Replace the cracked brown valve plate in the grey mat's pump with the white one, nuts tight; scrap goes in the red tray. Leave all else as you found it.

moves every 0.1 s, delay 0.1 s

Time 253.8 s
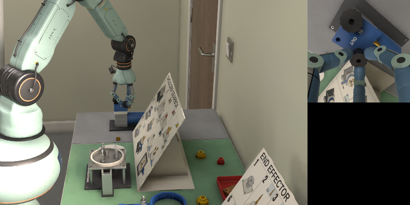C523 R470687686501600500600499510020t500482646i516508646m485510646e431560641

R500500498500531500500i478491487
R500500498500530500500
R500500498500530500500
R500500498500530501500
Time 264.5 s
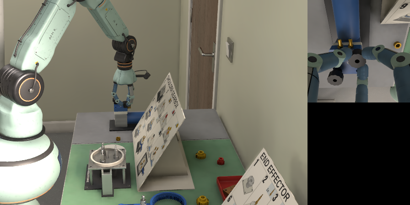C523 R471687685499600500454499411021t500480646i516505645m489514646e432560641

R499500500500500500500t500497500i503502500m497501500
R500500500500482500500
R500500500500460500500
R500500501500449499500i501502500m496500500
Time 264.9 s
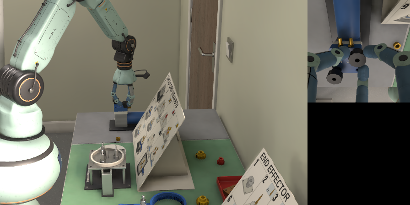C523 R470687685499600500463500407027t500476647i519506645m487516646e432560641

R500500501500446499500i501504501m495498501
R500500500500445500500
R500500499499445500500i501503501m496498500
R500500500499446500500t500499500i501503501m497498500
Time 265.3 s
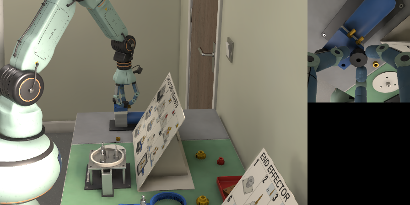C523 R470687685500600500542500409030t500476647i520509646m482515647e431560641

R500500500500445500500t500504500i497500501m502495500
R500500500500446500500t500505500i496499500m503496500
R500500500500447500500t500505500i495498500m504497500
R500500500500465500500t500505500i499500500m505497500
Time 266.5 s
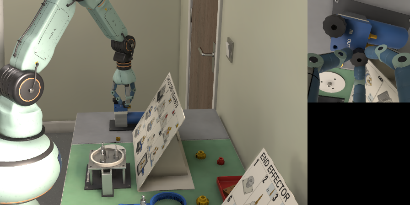C523 R470687685501600500596499473021t500482646i518508647m487510646e431560641

R501500501500531500500t500514494i479495490m512487492
R501500500500530500500t500515492i476496488m512483490
R500499499500530500500t500516492i476498489m513480489
R500499499500530500500i476501490m512478489
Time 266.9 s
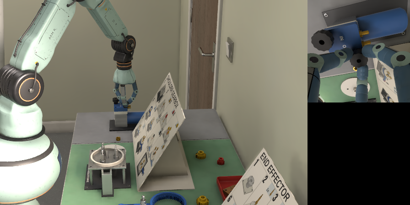C523 R470687686500600499575499434021t500482646i518503645m489514646e431560641

R500499499500530500500i475503490m510476489
R500499499501531500500i474505489m509474488
R500499499500531500500
R499500498500530500500
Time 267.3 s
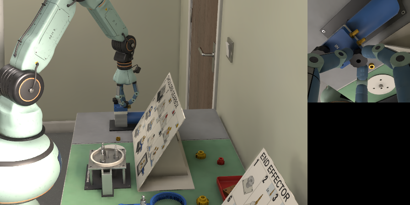C523 R471687686500600500538500407020t500482646i517504645m488514646e432560641

R498500499500531500500t501516492i476505490m510473488
R498499499500531500500
R499499500500531500500
R499500500500531500500t501518492i480499491
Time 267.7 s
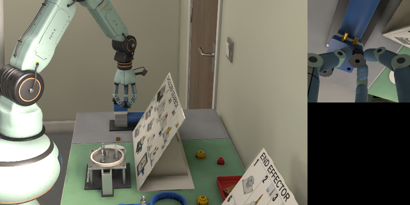C523 R471687685500600500493500400020t500480647i514509645m489514646e432560641

R500500501500530500500t501519491i490490494m507475489
R503500501500520500500t501519491i502487499
R504500498500509500500i506485500m512496493
Ri499482495m515507496
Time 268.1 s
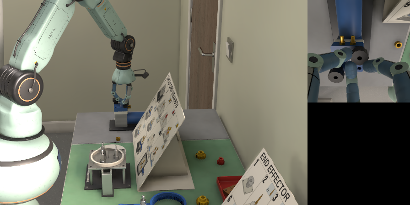C523 R469687686499600500456499410018t500481646i499517640m488491640e431560641

R503501498
R501500499
hold
Rt500517492i500484498m513507497
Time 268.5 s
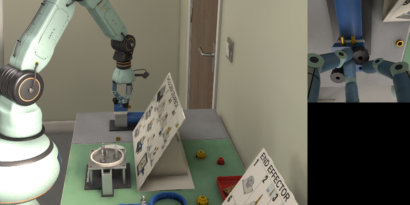C523 R469687686500600500453500412015t500483646i498515639m490490639e431560641

hold
Rt500516492i499486498m512504496
Rt500508497i498495499m505501498
Rt500500499i500500499m500500499
Rt500498500i503501500m498501500
Rt500496499i505503500m497503500
Rt500491499i515505504m488510503
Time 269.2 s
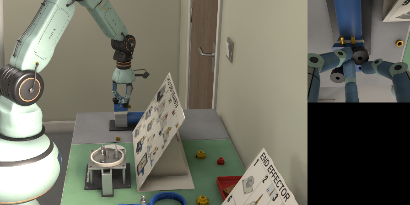C523 R470687686500600500453500412018t500480647i497515638m489490639e431560641

Rt500490499i522505507m486519506
Rt500495500i527501508m484522507
Ri515497505m492517505
R500500500500485500500i506495502m500508502
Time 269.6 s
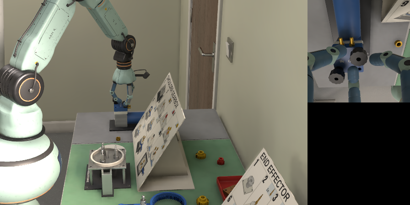C523 R470687686500600500453500412037t500471646i517519644m476506644e431560641

R502501499500462500500m503502501
R502501498500448500500
R501500499500445500500i500499500
R500500500500444499500m501500500
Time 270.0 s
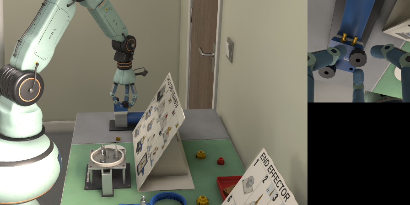C523 R470687685500600500499500400040t500472646i523515646m475514646e432560641

R500500500500444499500
R500500500499444500500
R500500500499445500500
R500500500500444500500
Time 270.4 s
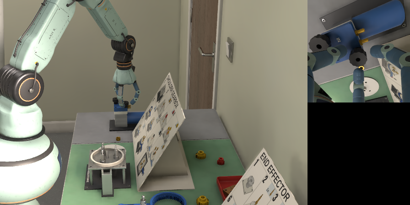C523 R470687685501600499575499434040t500472646i524514646m476514646e431560641

R500500500500444500500
R500500500500445500500
R500500500499445500500
R500500500499444500500
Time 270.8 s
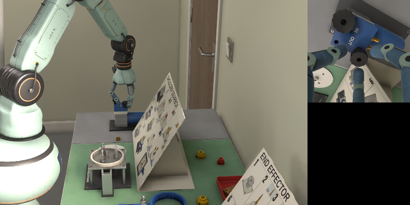C523 R470687685501600500599499512040t500472646i524514646m476514646e431560641

R500500500500445500500m501500500
R500500500500459500500t500511500i491494500m510494500
R500500500500482500500
Rt500511500i490494500m510494500
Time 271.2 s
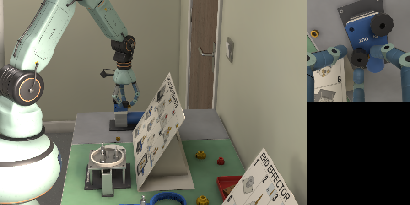C523 R471687685501600500564499577036t500474646i522513646m478513647e431560641

Rt500501499i497498498m503498498
Rt500505496i490494494m510495494
Rt500510494i485491491m514492491
Rt500509496i487493493m512493493
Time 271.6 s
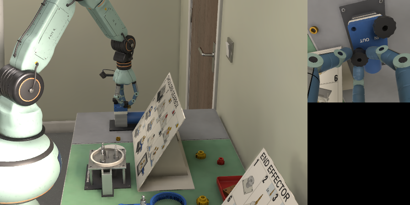C523 R470687685501600500561499579023t500481646i518510647m484509646e431560641

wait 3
Ri487494493
hold
R499499499
hold
hold
R500499500500512500500t500509495i484491491m515492491
R500499500500524500500t500511495i482490490m517491490
R500499500500529500500t500509495i483492491m514492492
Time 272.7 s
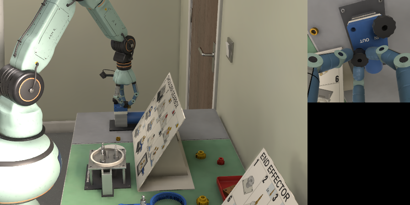C523 R470687685501600500567499575022t500482645i518509646m484509646e431560641

R500499500500529500500t500507497i485496494m510492495
R500499500500529500500m508490495
R500499500500529500500t500508497i483499493m508488494
R500499499500529500500t500510495i481499491m510485492
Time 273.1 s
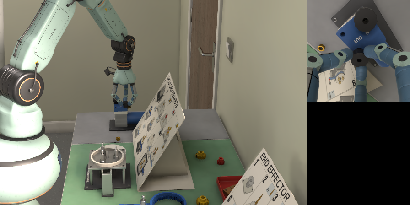C523 R470687685501600500592499539021t500482645i519506646m487512645e431560641

R500499499500528500500t500512494i478499490m511483491
R500499499500521500500m511481490
R500499499501514500500i478502491m510479490
R500499498501511500500i477504491m509477490
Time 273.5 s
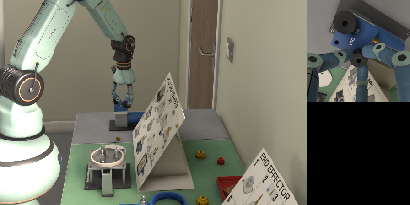C523 R470687686501600499600499502021t500482645i518503645m488515645e431560641

R500500499499496500500
R500500499499491500500i477505490m508475489
Rt501513494i480498491m512482490
Ri481495491m514485490
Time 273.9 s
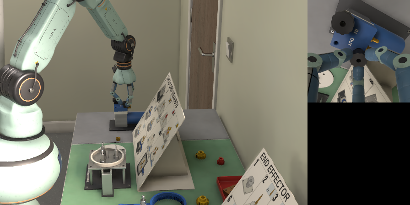C523 R470687686501600499600499501021t500482645i515511645m484507646e431560641

hold
Rt500506497i490497496m508493495
Rt500499500i499500500m500499500
Rt500498500i501501500m498501500
Rt500496500i503503500m496501500
Rt500496500i503503499m496501500
R500500500t500497500
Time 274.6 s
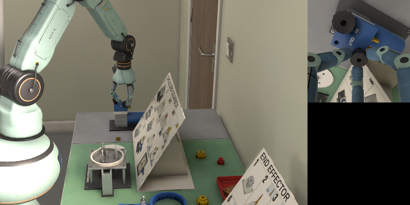C523 R470687685501600499600499501026t500479645i518512646m481508646e431560641

Rm497502500
Rt500498501i502500501m498503500
Rt500498501i503500501m498503500
R500499500t500498501m499503501
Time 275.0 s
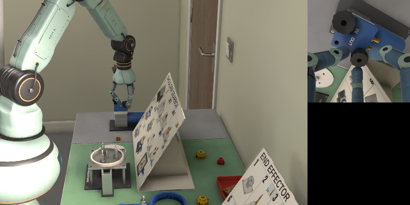C523 R470687685501600499600499501034t500475646i520514646m477511646e431560641

R500494500t500487501i512506501m489508501
R500485500t500483501i515508501m486509501
R499476499502497497500t500485500m488508500
R497469497505491493500i508504500
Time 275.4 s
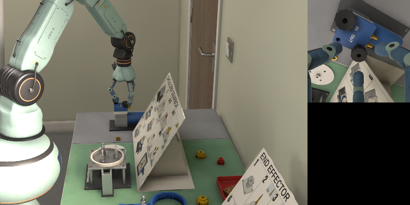C523 R470683685501600500600499502060t500461647i532519647m467518647e430559640

R494468494508486489500
R492470492510482485500
R490471490511481484500
R488471488511482485500
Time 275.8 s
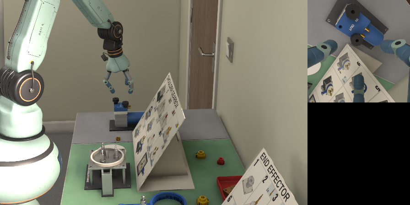C523 R468669683519597515595478523070t500457647i537522647m463522647e418549627

R489474488509485488500
R491478490505491492500
R494485494502496497500
hold
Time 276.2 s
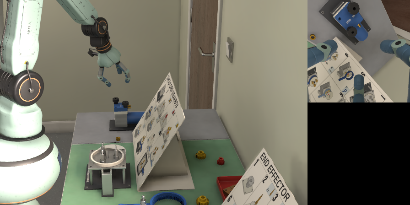C523 R464658679529591530584460537070t500457647i537522647m463522647e405542612

R500499500
hold
hold
hold
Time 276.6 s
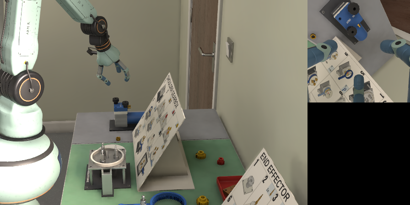C523 R464657679529591531584461537070t500457647i537522647m463522647e403542610

hold
hold
hold
hold
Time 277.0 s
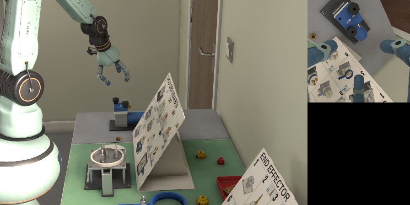C523 R464657679529591531584461537070t500457647i537522647m463522647e404542610

hold
hold
hold
hold
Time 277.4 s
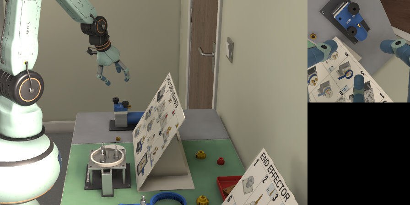C523 R464657679529591531584461537070t500457647i537522647m463522647e404542610

done
